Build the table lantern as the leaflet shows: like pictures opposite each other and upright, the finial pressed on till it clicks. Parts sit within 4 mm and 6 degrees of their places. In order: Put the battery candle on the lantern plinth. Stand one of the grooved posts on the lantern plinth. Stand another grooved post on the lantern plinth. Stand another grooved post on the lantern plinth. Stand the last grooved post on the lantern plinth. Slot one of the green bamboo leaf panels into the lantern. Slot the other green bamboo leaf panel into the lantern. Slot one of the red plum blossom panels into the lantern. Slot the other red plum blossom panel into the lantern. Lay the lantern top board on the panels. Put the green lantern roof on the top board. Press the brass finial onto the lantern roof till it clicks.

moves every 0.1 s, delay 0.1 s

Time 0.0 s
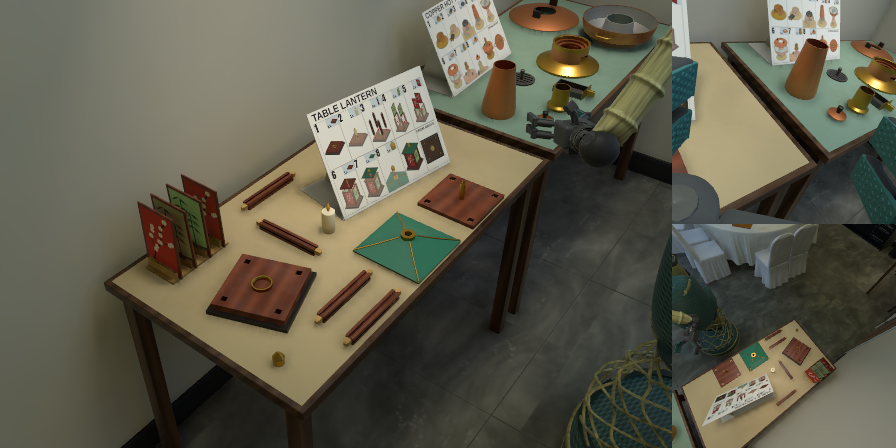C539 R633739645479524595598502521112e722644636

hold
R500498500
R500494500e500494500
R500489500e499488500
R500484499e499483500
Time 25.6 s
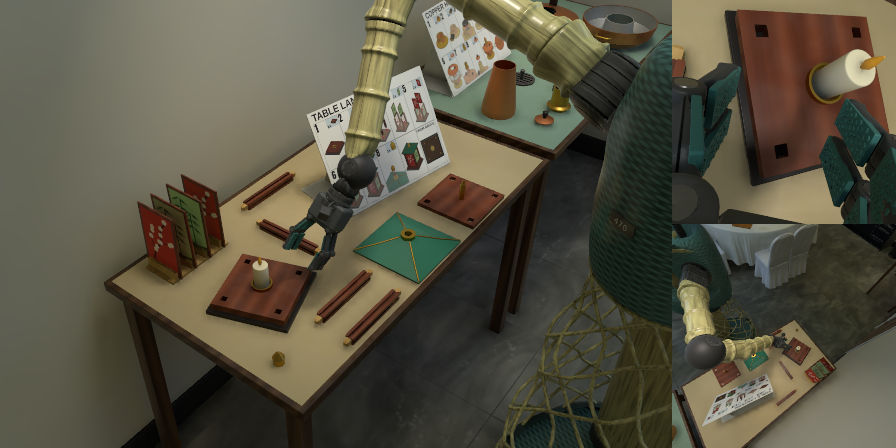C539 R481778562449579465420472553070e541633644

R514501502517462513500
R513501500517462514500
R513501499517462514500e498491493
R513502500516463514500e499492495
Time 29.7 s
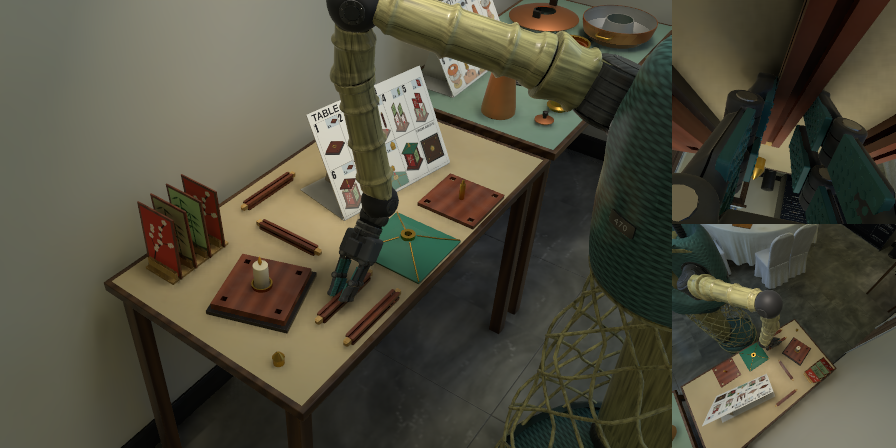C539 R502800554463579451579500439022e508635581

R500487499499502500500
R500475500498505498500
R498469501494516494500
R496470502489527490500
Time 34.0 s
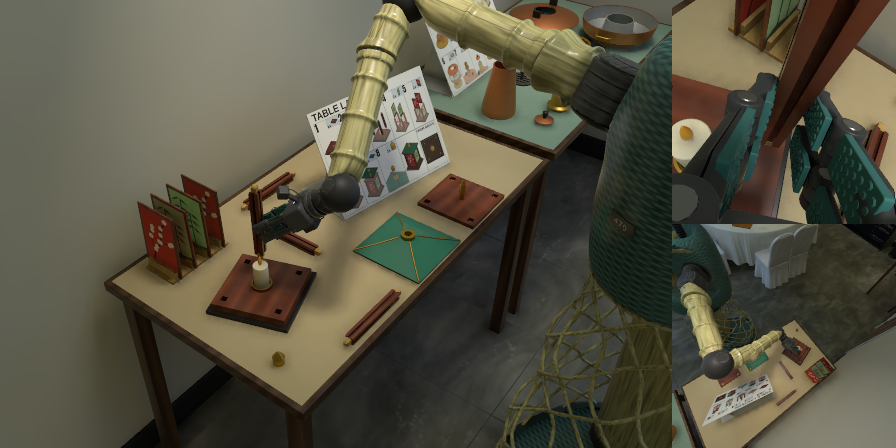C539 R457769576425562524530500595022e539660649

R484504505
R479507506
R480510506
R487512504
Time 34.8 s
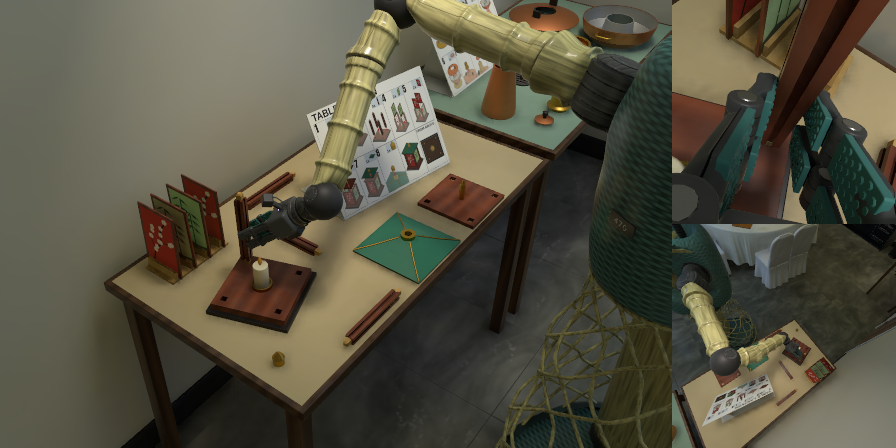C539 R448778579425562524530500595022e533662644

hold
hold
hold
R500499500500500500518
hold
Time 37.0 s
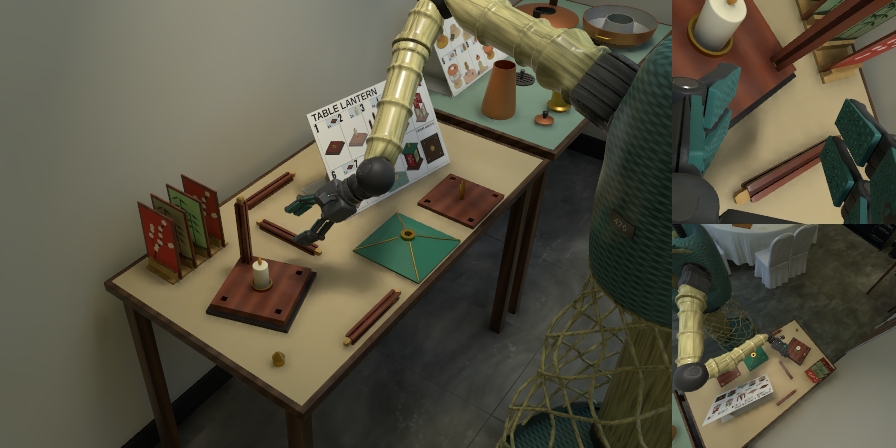C539 R477770580424565506469457585070e564669670

R512501500510486498500
R513502499511484499500e547552522
R516502500513480499500e548548518
R518502501516477499500e543533514
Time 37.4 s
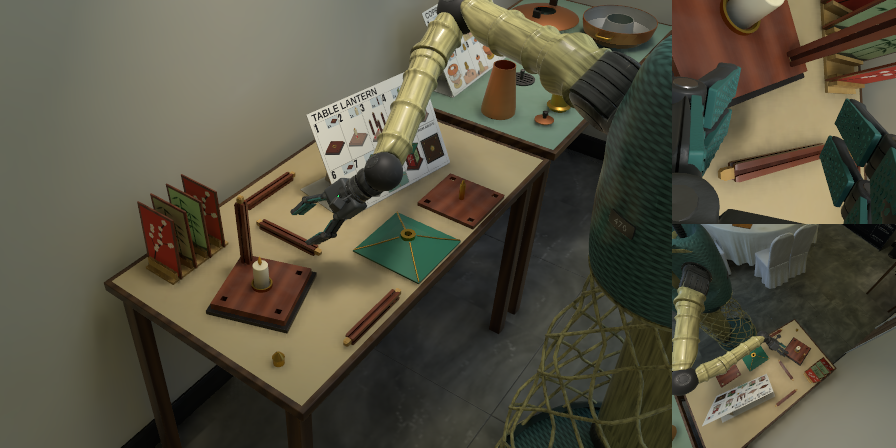C539 R483770580426567499450445567070e581686678

R519502500518475500500
R523503497520470501500
R527504496523466501500
R528504495525463502500
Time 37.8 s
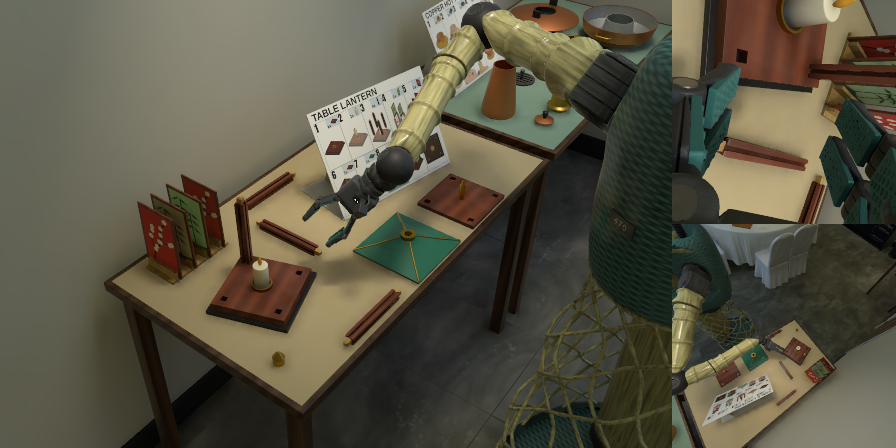C539 R492772579428569488431432523070e596691682

R526505493525462503500
R526507490524462505500
R526507488523462506500
R525507486523461507500
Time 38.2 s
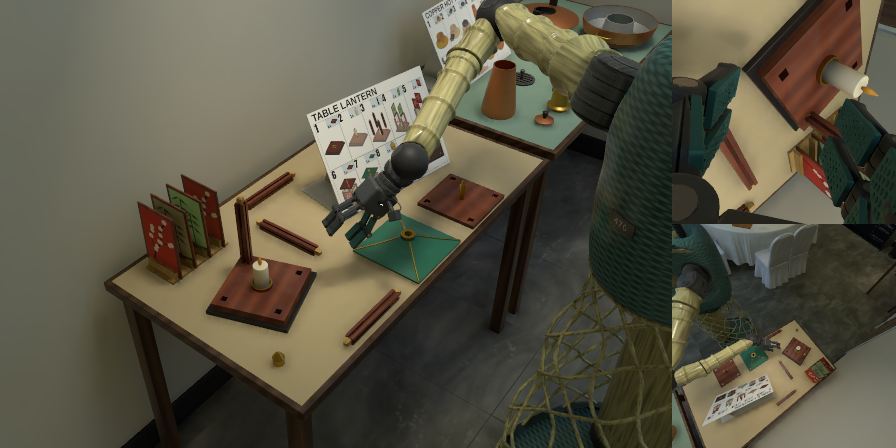C539 R505775576436572473445432451070e601686684

R523507484523461507500
R521508482522461508500
R520509480521460510500
R518509479521460511500
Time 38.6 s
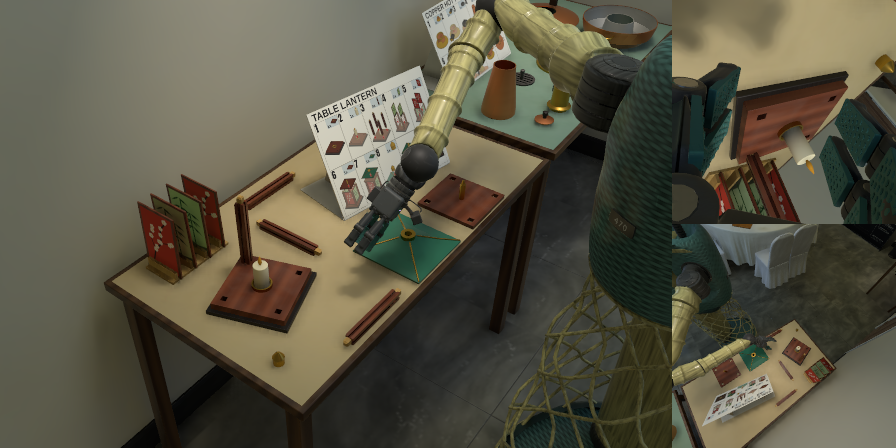C539 R514778569444574463488449415070e597679684

R516509477520461511500
R514509475519460512500
R513510473518460513500
R511513468515463512500
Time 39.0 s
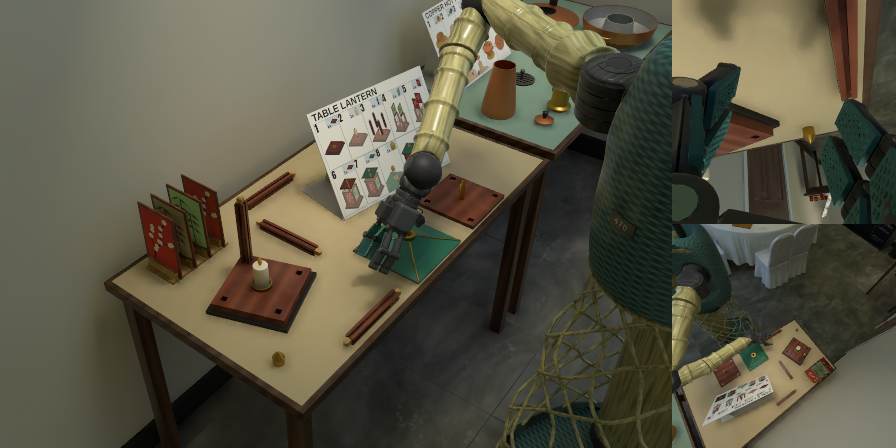C539 R520782559455577455549479415070e585677680

R509516464512469511500
R503516468508481507500
R499514477
R500508488501499500500
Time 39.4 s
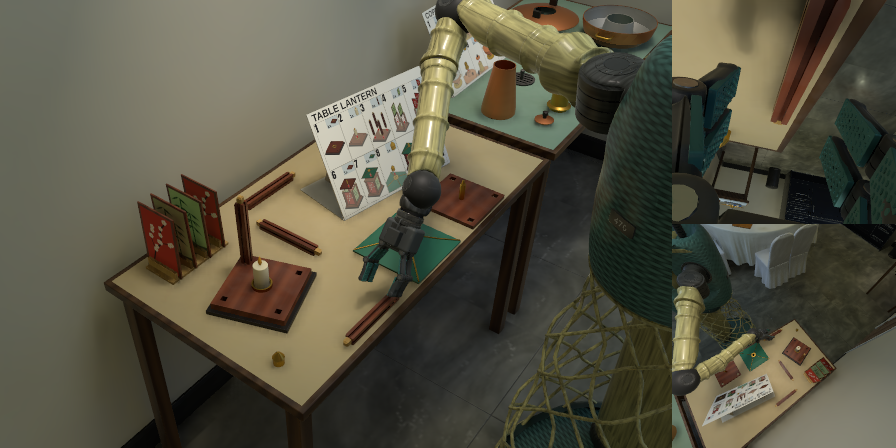C539 R523788545462579452578500438070e568680672

hold
R501499500500500500500
hold
R499501498500500500478
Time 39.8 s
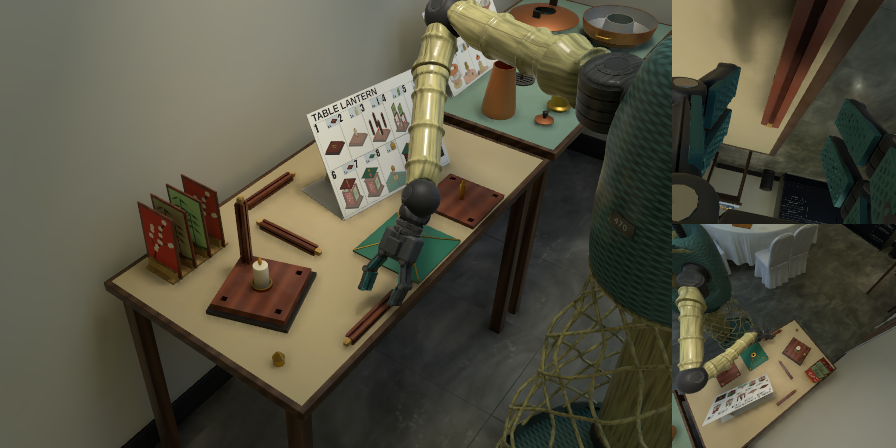C539 R523790544462579452578500438070e566680671

R494504493500499500500
R491509489
R490513488
R491515488
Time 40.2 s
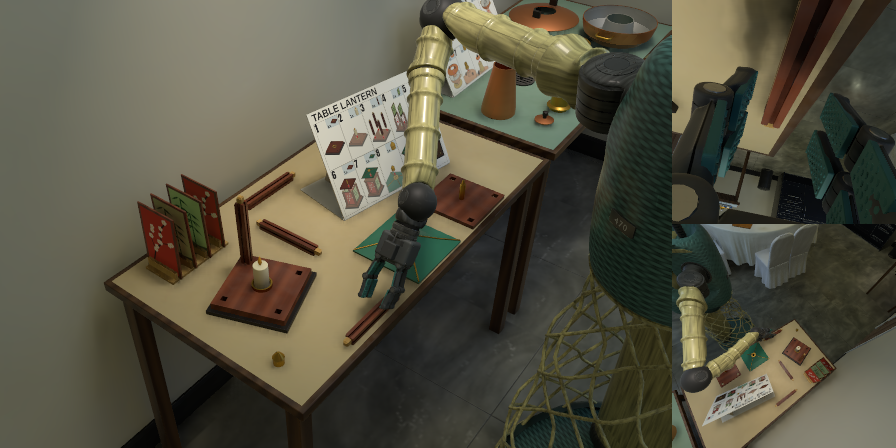C539 R520793540463579451579500439048e559682667

R493515491
R496512494
R499507497
hold
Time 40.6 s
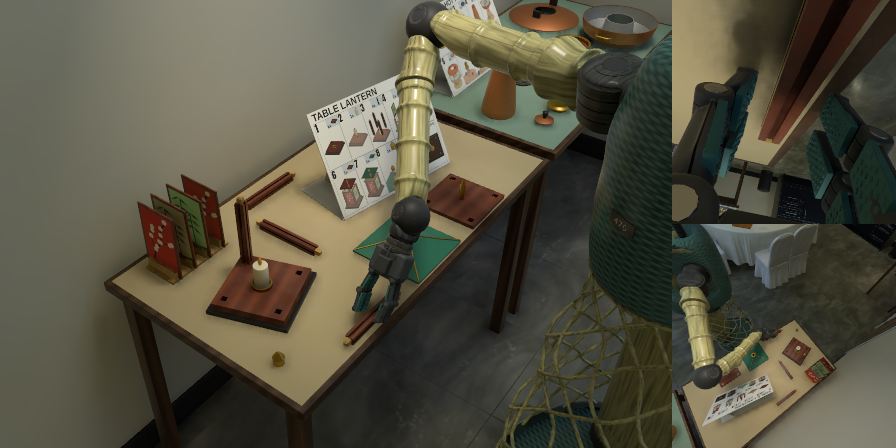C539 R517799537463579451579500439048e553684662

hold
R500499500500499500460
R500499500500499500460
R500500499500500500460
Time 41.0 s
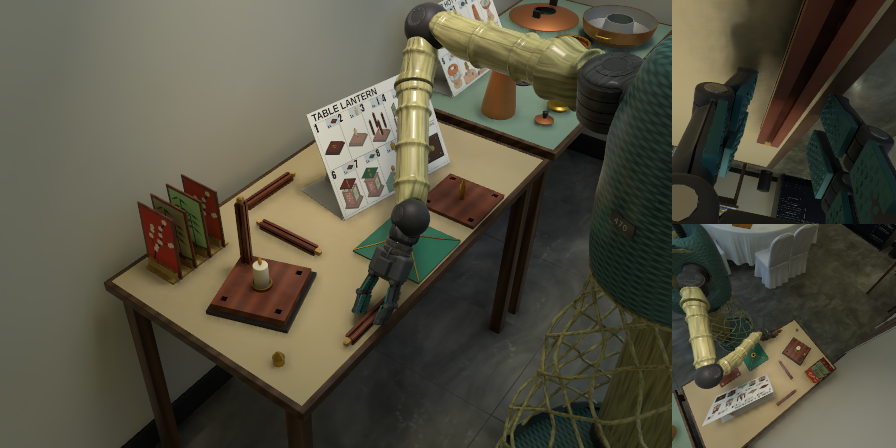C539 R517799537463579451579500439038e554684663

R500500499500500500473
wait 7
R500501500
hold
hold
R498488500499502499500
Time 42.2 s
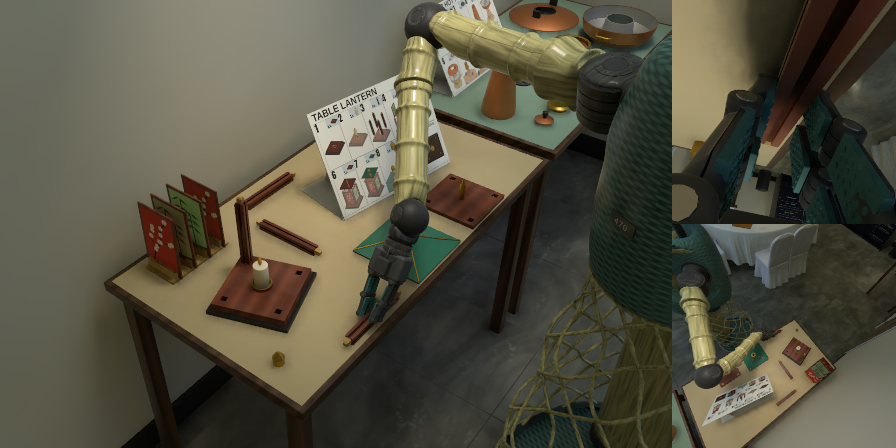C539 R517799537463579451580500439022e553684662

R496476500497506497500
R492471500492515492500
R487473500487524486500
R484476499483531481500
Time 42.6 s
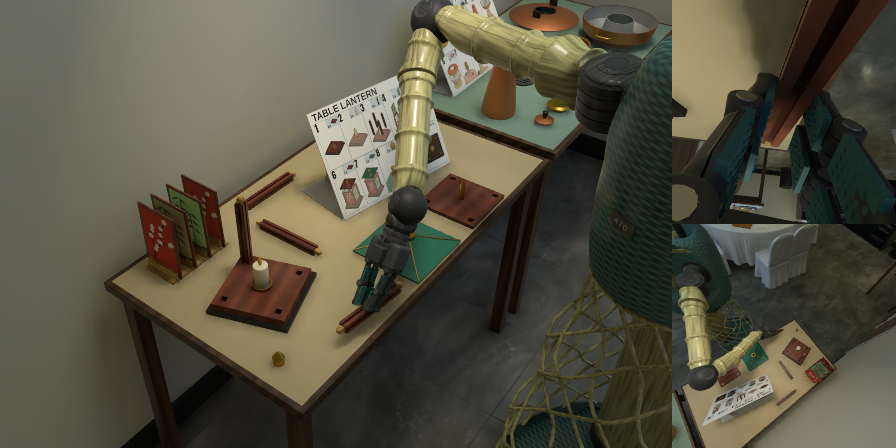C539 R514788537462578450563483425022e559681666

R484478500481534479500
R484480500480535479500
R483481500480535479500
R482482500480535478500
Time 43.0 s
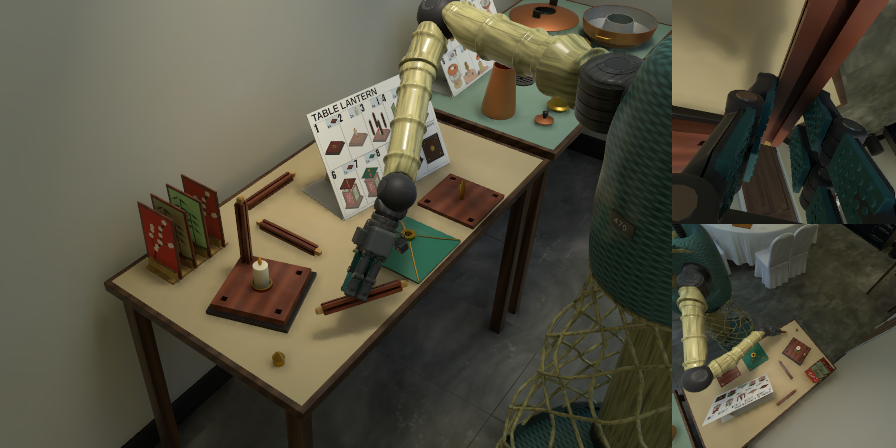C539 R507779537460576448508446416022e562679669

R481483500479535478500
R481483500479535480500
R483485501480535481500
R484487501482535483500
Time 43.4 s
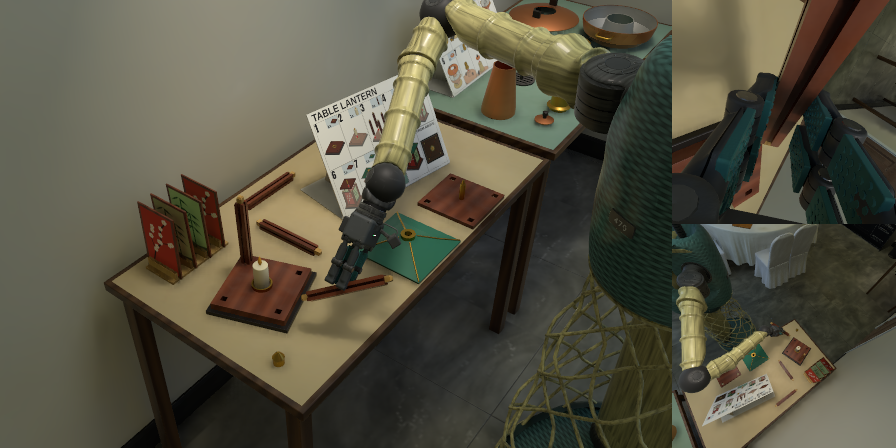C539 R498772538455572448444431453022e563679669

R485489500483534485500
R486490500484534486500
R486491500483534487500
R486491501482535488500
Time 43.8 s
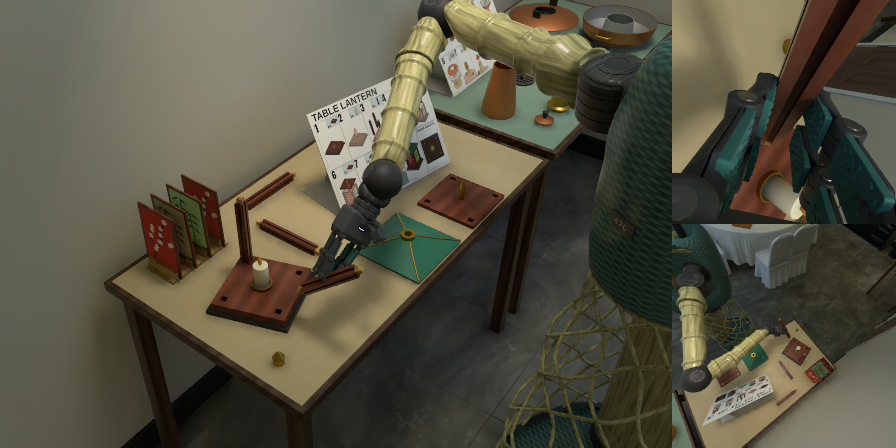C539 R492768538446571454421439499022e561679668

R485491501481536489500e492505494
R484491501480537489500e490507492
R484492501479538490500e488507491
R483492500478538491500
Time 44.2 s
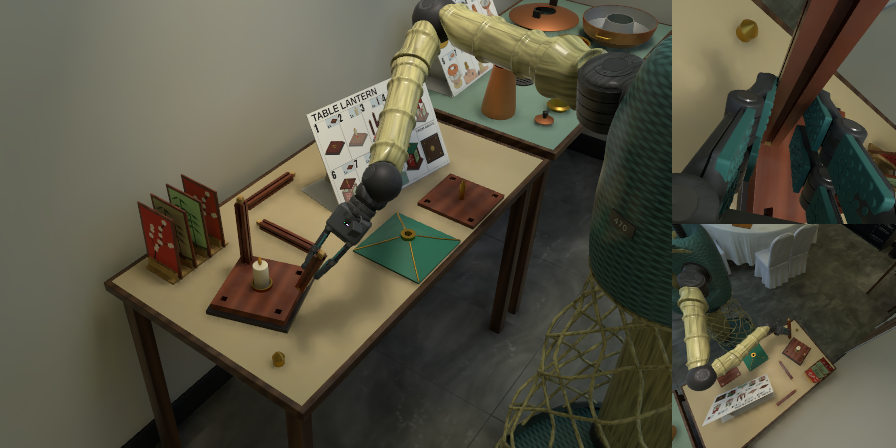C539 R485764539436569466428462558022e557681665

R482492500477538492500
R480492501478538495500
R476492502480538498500
R469494502485538501500
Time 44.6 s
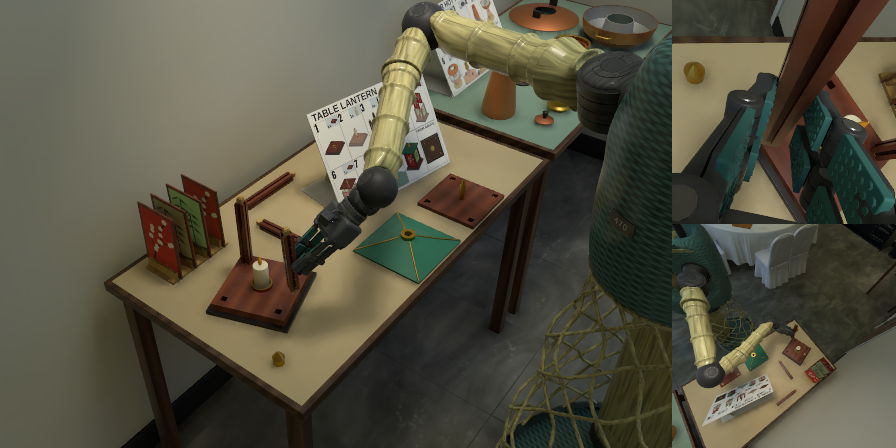C539 R476761540427566483471493596022e549684659

R462497502492538503500e461517462
R459502502498535504500e458519455
R461509502501529503500e463519456
R469516501502520502500
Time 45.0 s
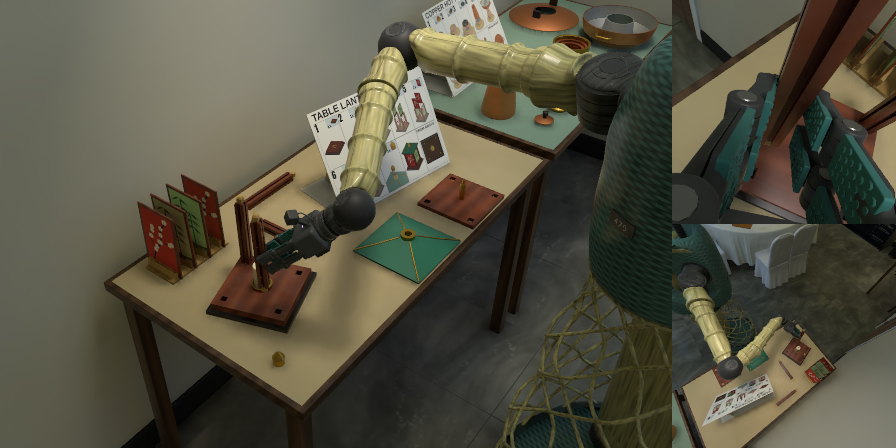C539 R458762541424563516521501598022e533691643

R483520501501510501500
R494518500501503501500
R500509500
hold
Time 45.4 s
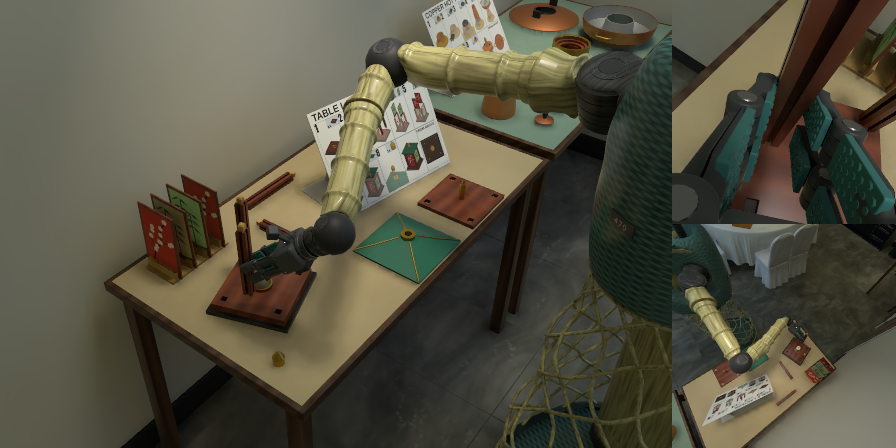C539 R454769541425561524530500595022e529695637

hold
hold
R489502503
R477503507
R470505509
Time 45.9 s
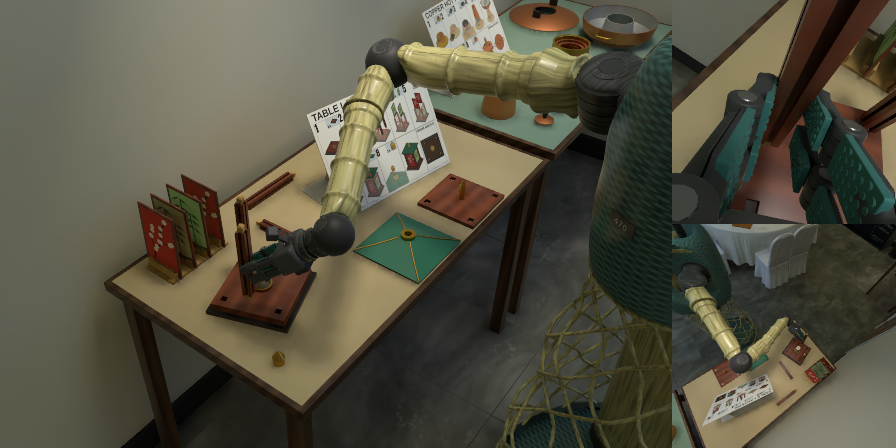C539 R450770542425561524530500595022e529695636

R469506510
R476509509
R484511506
R492512503
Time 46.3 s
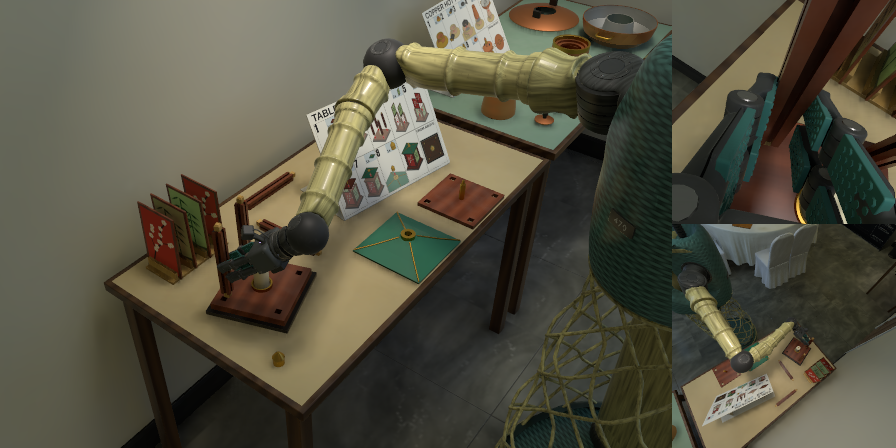C539 R438774547425562524530500595022e528695635

R498511500
R501511499
R501510499
hold
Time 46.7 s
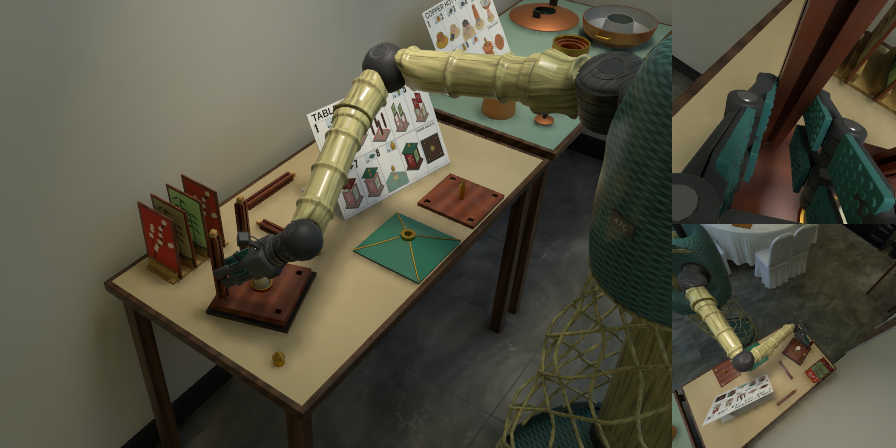C539 R437779547425561524530499595022e527697633

hold
hold
R500502500500500499518
hold
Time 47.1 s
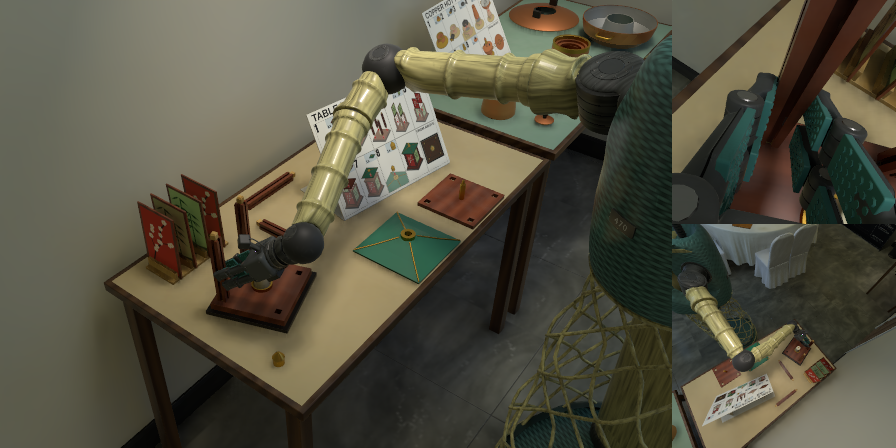C539 R437779547425561524530499595022e527697633

hold
hold
hold
R501499499
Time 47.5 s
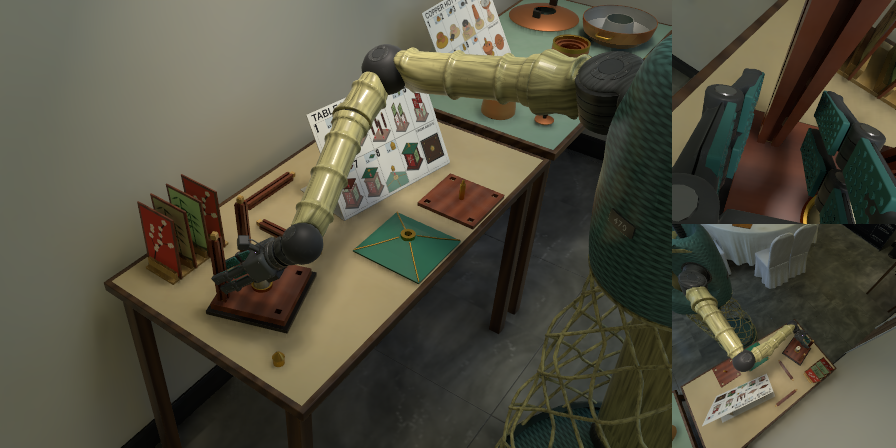C539 R437780547425561524530499595040e527697633

R501499499
hold
hold
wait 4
R510491497e503501504
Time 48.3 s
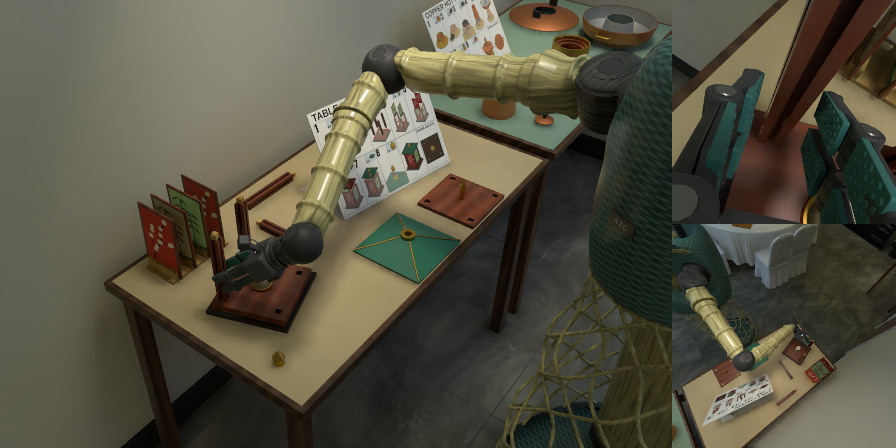C539 R437780547425562524530499595040e527697633

R520483494
R530475492502498499500
R535470493507495497530
R534471501516489493500
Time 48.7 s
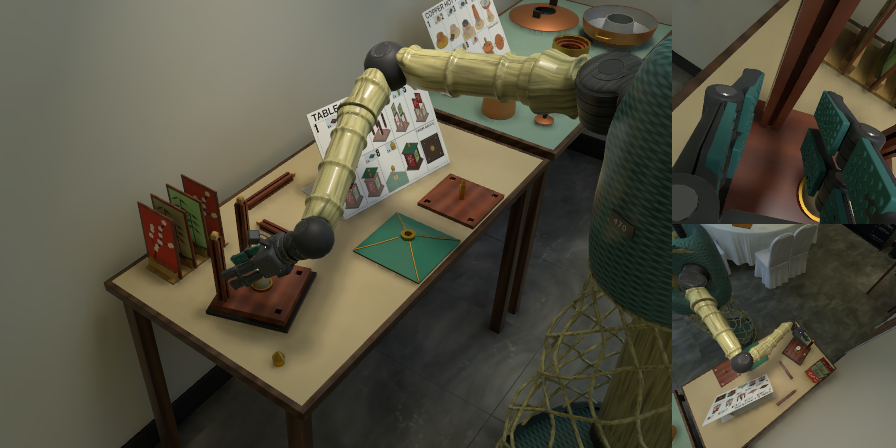C539 R447771545425562524528497596040e529694637

R528476512524483489500
R520483523529479487500
R514490530532476485500
R510496533533475483500
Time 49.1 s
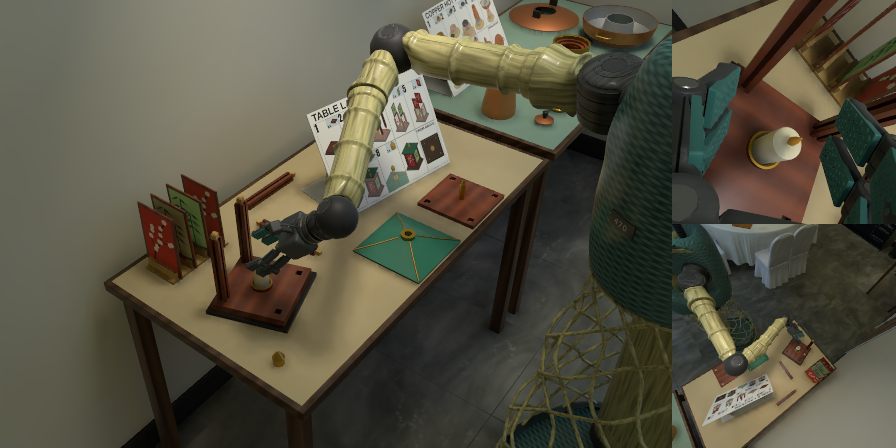C539 R458762551428564527498460591070e534685645

R509500534532474483500e517490518
R508504534531474483500
R508506534530474482500
R508508533529473482500
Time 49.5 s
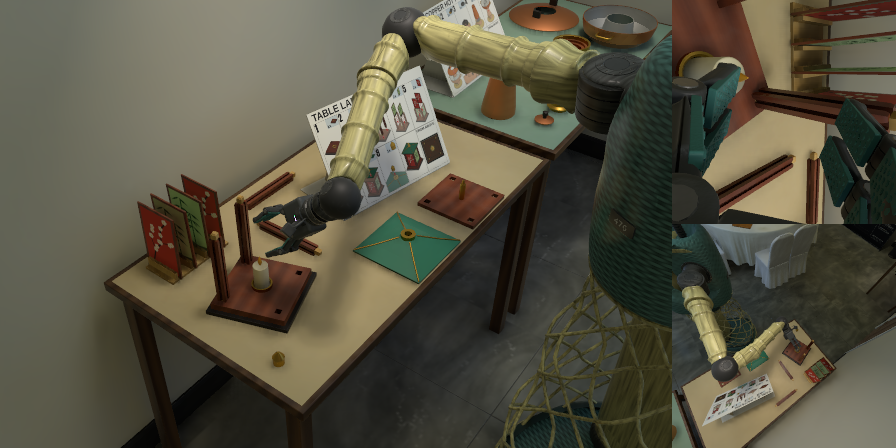C539 R462763566433568531454430554070e542680653

R510510532529473482500
R511512532528472481500
R511513531528472481500
R511515530527471481500
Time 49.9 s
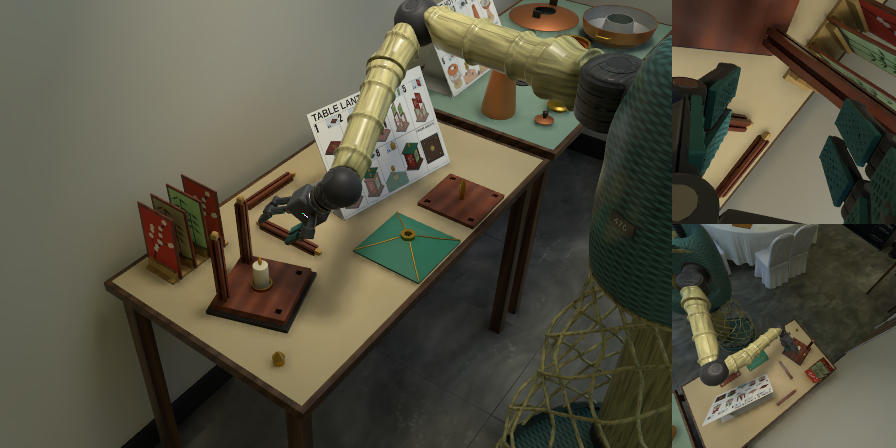C539 R466768580439571534423436497070e550678660

R511516529526471480500
R512517528525471480500
R512519527524471480500
R510525528522473482500
